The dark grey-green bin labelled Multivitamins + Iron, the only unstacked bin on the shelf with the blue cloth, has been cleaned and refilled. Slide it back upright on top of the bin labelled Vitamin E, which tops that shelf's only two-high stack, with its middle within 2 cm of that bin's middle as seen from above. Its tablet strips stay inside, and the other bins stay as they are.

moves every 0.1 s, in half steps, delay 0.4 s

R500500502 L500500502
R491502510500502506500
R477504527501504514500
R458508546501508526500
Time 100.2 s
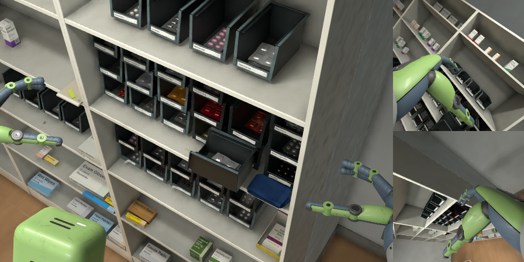C547 R554670372422511561562524575118t515472641i523610644m506610644e544681234 L427655407590512542539521410118t515527641i523390644m506390644e350715295

R441514563500510534500
R430522572498514540500
R424528576496514542500
R422534574494516542500
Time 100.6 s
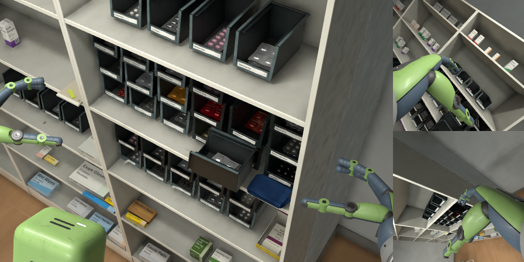C547 R552670375422507562562527574118t515472641i523610644m506610644e544681234 L427655407590512542539521410118t515527641i523390644m506390644e350715295

R418538576492516542500
R416544576488520541500
R412550577486520539500
R410556575486522537500
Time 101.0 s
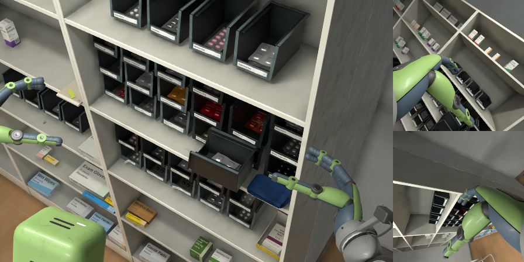C547 R540673387428489568559543569118t515472641i523610644m506610644e545678238 L427655407590512542539521410118t515527641i523390644m506390644e350715295

R408562575484524535500
R410566573484526531500
R411570571483528529500
R411572569483530527500
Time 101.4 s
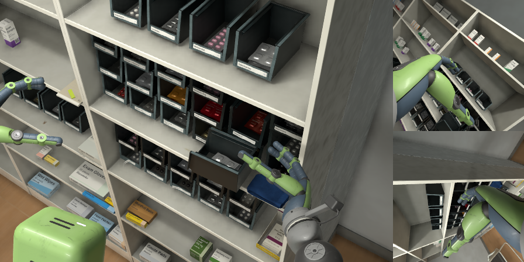C547 R525681402441478577553561558118t515472641i523610644m506610644e545674247 L427655407590512542539521410118t515527641i523390644m506390644e350715295

R413574566483532525500
R417576564485534523500
R421578562487538521500
R425578556489540519500
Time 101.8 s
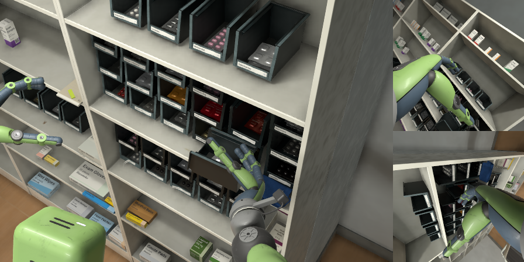C547 R510692415459476588548576543118t515472641i523610644m506610644e544667264 L427655407590512542539521410118t515527641i523390644m506390644e350715295

R429574554491540516500
R436572549493542514500
R444568547495542512500
R450566541495544512500
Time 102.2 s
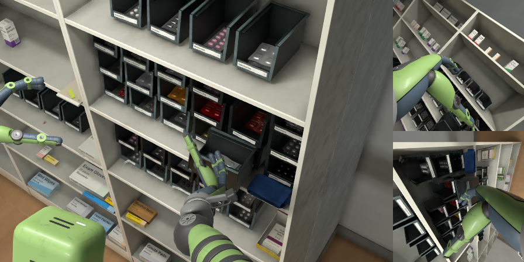C547 R496706427483480596544586526118t515472641i523610644m506610644e534661287 L427655407590512542539521410118t515527641i523390644m506390644e350715295

R456562538499544512500
R460560534501544512500
R464556532503542512500
R469552530503542512500
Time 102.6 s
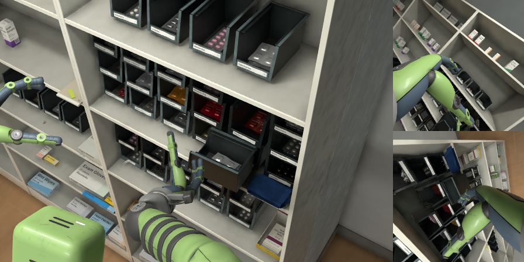C547 R486720436510484598541591510118t515472641i523610644m506610644e518662310 L427655407590512542539521410118t515527641i523390644m506390644e350715295

R473548527505542512500e417552570
R479544527505544512500
R481542525507544512500
R485538525507542514500
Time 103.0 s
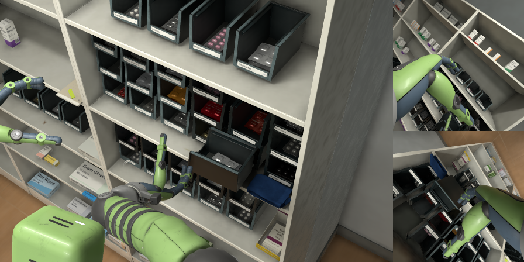C547 R480731442537486592535594500118t515472641i523610644m506610644e502668328 L427655407590512542539521410118t515527641i523390644m506390644e350715295

R489538523509542514500
R491534522509542514500
R493532520509542514500
R495528520509540514500
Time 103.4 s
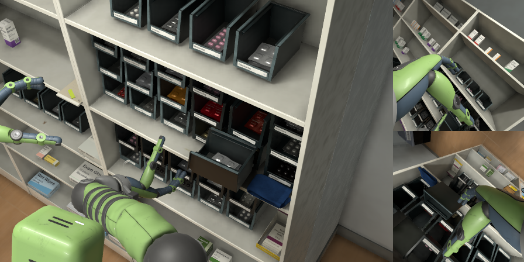C547 R477739446562487578528596494118t515472641i523610644m506610644e488678341 L427655407590512542539521410118t515527641i523390644m506390644e351715295

R499526518509540516500
R501524518511540515500
R503522516511540517500
R503520516511540517500
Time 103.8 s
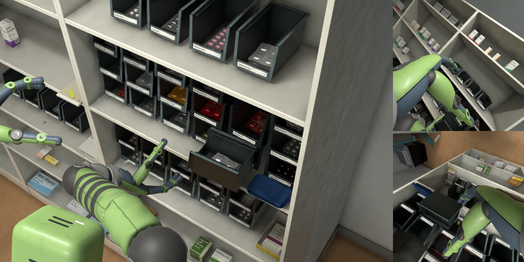C547 R476745449581490558517598493118t515472641i523610644m506610644e479690351 L427655407590512542539521410118t515527641i523390644m506390644e351715295

R507518514511538519500
R507516514511536517500
R509512512513534517500
R508510510511530515500
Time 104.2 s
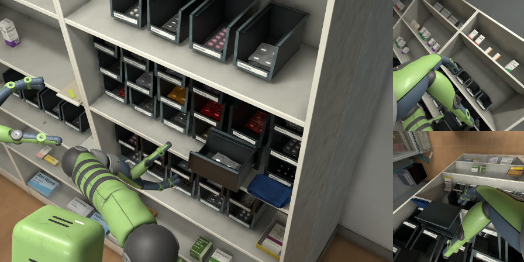C547 R476750451593496535506600496118t515472641i523610644m506610644e474703360 L427655407590512542539521410118t515527641i523390644m506390644e351715295

R508506508511524515500
R506504504507516512500
hold
hold
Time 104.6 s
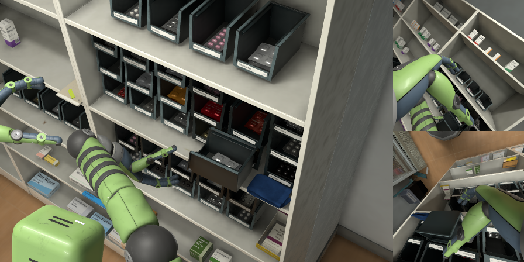C547 R477754453599505513494600503118t515472641i523610644m506610644e472716368 L427655407590512542539521410118t515527641i523390644m506390644e351715295

hold
hold
hold
hold
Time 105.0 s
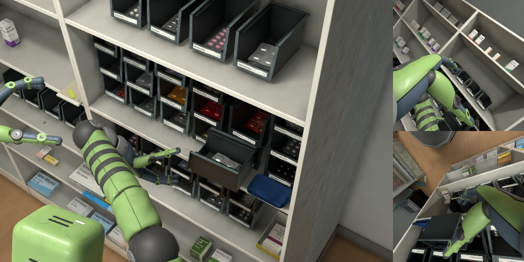C547 R478755453599511504488599508118t515472641i523610644m506610644e472723371 L427655407590512542539521410118t515527641i523390644m506390644e351715295

R504498498
hold
hold
R502498498
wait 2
R526502503
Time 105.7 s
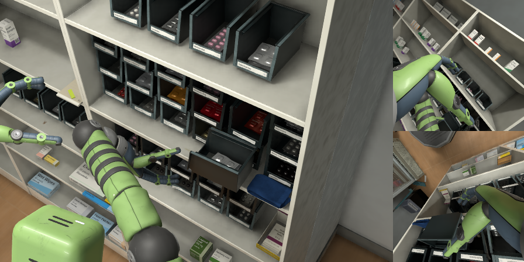C547 R478755453599511504488599508118t515472641i523610644m506610644e472722371 L427655407590512542539521410118t515527641i523390644m506390644e350715295

R551506509
R573510516500502500500
R573510518
R567508517
R555504511
R534502506502500500500
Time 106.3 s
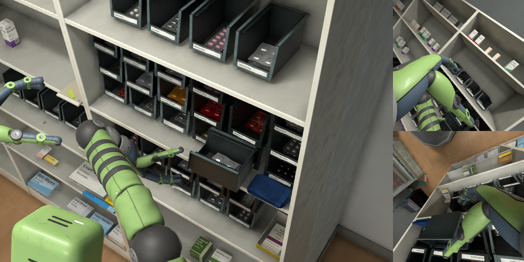C547 R482755454599511504489599508118t515472641i523610644m506610644e475720371 L427655407590512542539521410118t515527641i523390644m506390644e350715295

hold
hold
R502498498
hold
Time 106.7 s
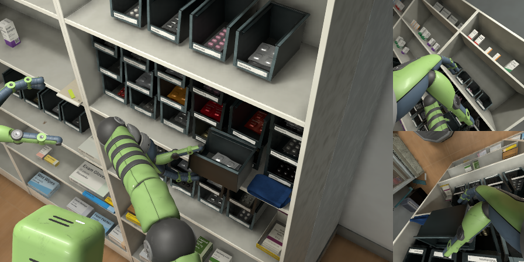C547 R494757457599511504489599508118t515472641i523610644m506610644e482717373 L427655407590512542539521410118t515527641i523390644m506390644e350715295

Rt500503501i500497500m500497500
Rt500508502i500492500m500492500
Rt500510502i500488500m500488500
Rt500509503i500488500m500488500
Rt500510501i500490500m500501500
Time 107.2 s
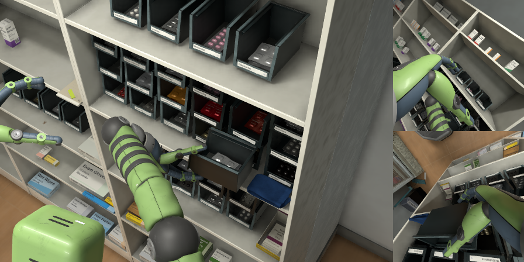C547 R496757457599511504489599508118t515472641i523610644m506610644e483716373 L427655407590512542539521410118t515527641i523390644m506390644e350715295

Rt500507503i500499500m500499500
Rt500509502i499494501m500496500
Rt500514502i499487501m500492500
Rt501518502i499484500
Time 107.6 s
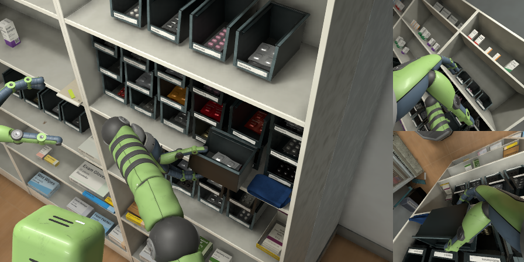C547 R496757457599511504489599508102t515482644i523598644m506600644e483716373 L427655407590512542539521410118t515527641i523390644m506390644e350715295

Rm500491500
Rt500511502i499485500
Ri499485500
hold
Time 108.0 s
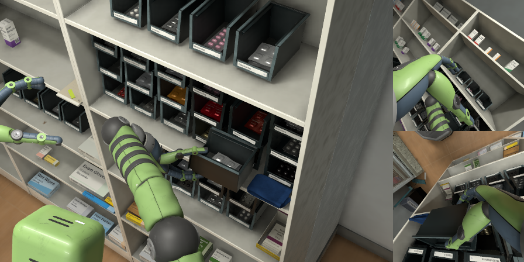C547 R496757457599511504489599508096t515488645i523599644m506601644e483716373 L427655407590512542539521410118t515527641i523390644m506390644e350715295

hold
hold
hold
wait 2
R491498480
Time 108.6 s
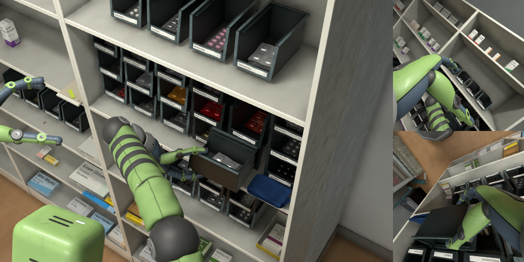C547 R496757457599511504489599508095t515489645i523598644m506600644e483716373 L427655407590512542539521410118t515527641i523390644m506390644e350715295

R478492463500498500500
R471466445500492500500e496424454
R475438437500484500500e505402438
R487422439500472500500t502512502
R501426442500462500500
R511436449500456500500
R516442453500456500500
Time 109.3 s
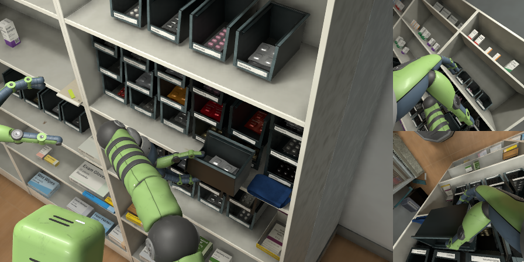C547 R493756453599511505489599508095t515489645i523598644m506600644e483710369 L427655407590512542539521410118t515527641i523390644m506390644e350715295

R516446455500456500500
R518446457500456500500
R520448457498454500500
R522448459498456500500
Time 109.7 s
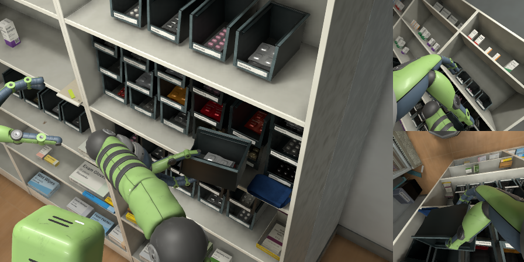C547 R491743444596511526487599506094t516490645i523598644m506600644e489689354 L427655407590512542539521410118t515527641i523390644m506390644e350715295

R524450463500456500500
R526452467500456500500
R529456471500454500500
R531456472498456500500
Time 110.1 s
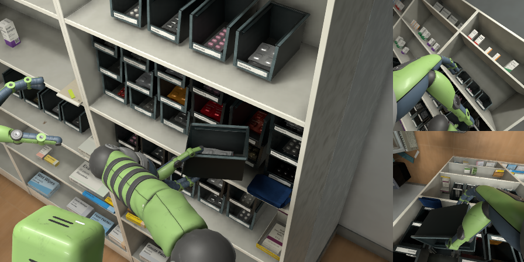C547 R493733438585511552487599502094t516489644i523597644m506599644e501674338 L427655407590512542539521410118t515527641i523390644m506390644e350715295

R535458476500456500500t500511502
R537460480500456500500
R539464484500454500500
R541464488500454500500
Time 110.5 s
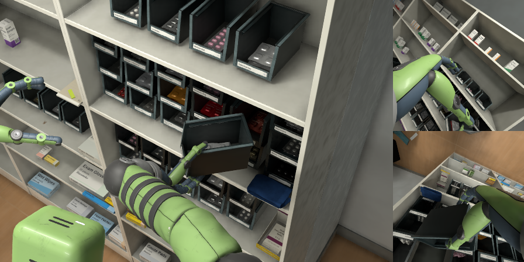C547 R497725433567511573487599498094t516489644i523597644m506599644e514666323 L427655407590512542539521410118t515527641i523390644m506390644e350715295

R544466492500454500500
R546468494498454500500
R546470494498456498500
R544468496500456498500
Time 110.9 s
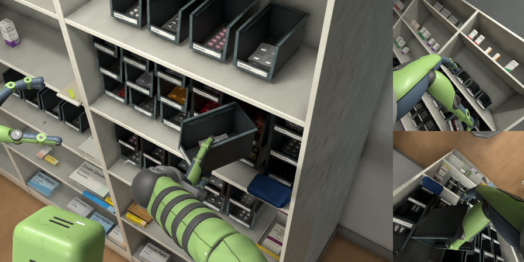C547 R501718430544511589488599494094t516489644i523597644m506599644e527662307 L427655407590512542539521410118t515527641i523390644m506390644e350715296

R536472496500462498500
R528478499500472500500
R516488499500484500500
R506494500502492500500
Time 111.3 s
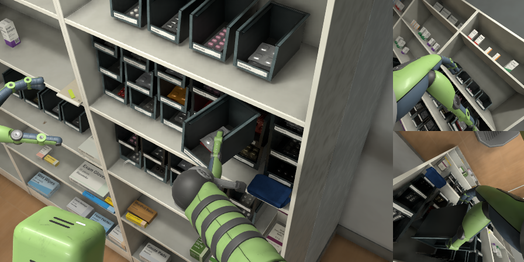C547 R507712429517512598490599489094t515489644i523597644m506599644e536662294 L427655407590512542539521410118t515527641i523390644m506390644e350715296

R502498500
hold
hold
hold
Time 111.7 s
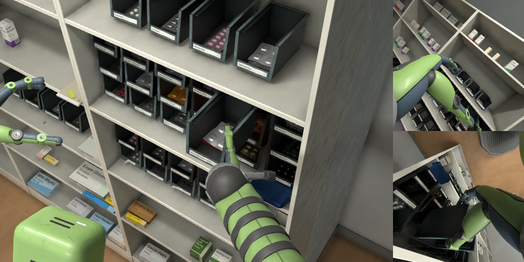C547 R512708429499512599493599488094t515489644i523597644m506599644e540663288 L427655407590512542539521410118t515527641i523390644m506390644e350715295

hold
R500502502
hold
hold
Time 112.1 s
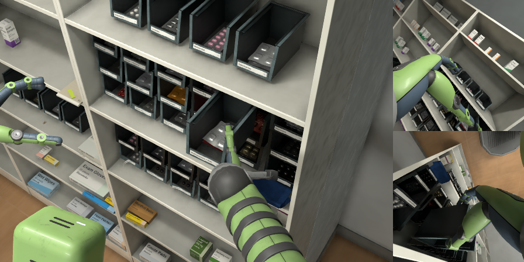C547 R512708429497512599493599488094t515489644i523597644m506599644e540663287 L427655407590512542539521410118t515527641i523390644m506390644e350715295

hold
R517498521502502502500
R534498546504504502500
R556500575
R567500589
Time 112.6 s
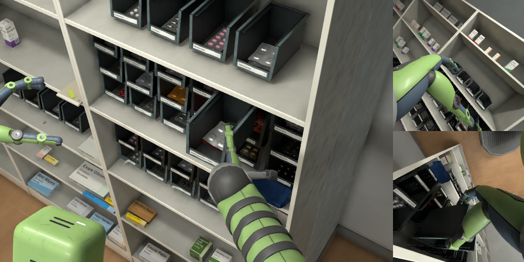C547 R512708429497512599493599488094t515489644i523597644m506599644e540663288 L427655407590512542539521410118t515527641i523390644m506390644e350715295

R571500595
R569500591
R558502575
R543502558
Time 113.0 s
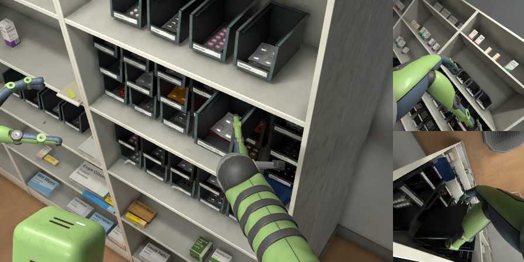C547 R518708438499510599492599490094t515489644i523597644m506599644e540663293 L427655407590512542539521410118t515527641i523390644m506390644e350715295

R526508535
R513512517
R506510506
hold
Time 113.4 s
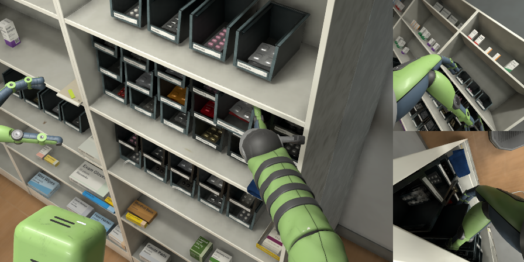C547 R529709453499511599492599489094t515489644i523597644m506599644e544666307 L427655407590512542539521410118t515527641i523390644m506390644e350715295

hold
hold
R500500498t500505501i499493500m500497499
Rt500501500i500501500m500501500
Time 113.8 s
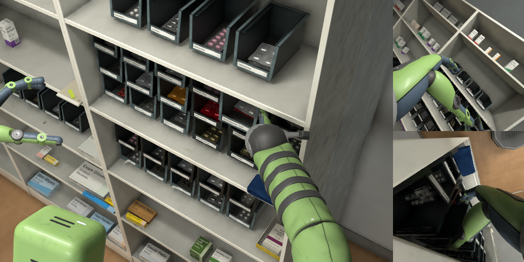C547 R532710457499510599492599490094t515489644i523597644m506599644e545668312 L427655407590512542539521410118t515527641i523390644m506390644e350715295

Rt500499500
Rt500499500i500502500m500502500
Rt500498500i500502500m500502500
Rt500498500i500502500m500503500
Rt500493500i500506500m500506500
R502500500t501492499m500503500
Rt501494499
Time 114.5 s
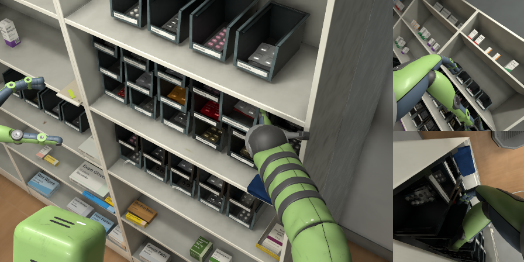C547 R532710457499510600492599490099t515486644i523599644m506601644e545668312 L427655407590512542539521410118t515527641i523390644m506390644e350715295

Rt501496498
hold
hold
Rt500502501
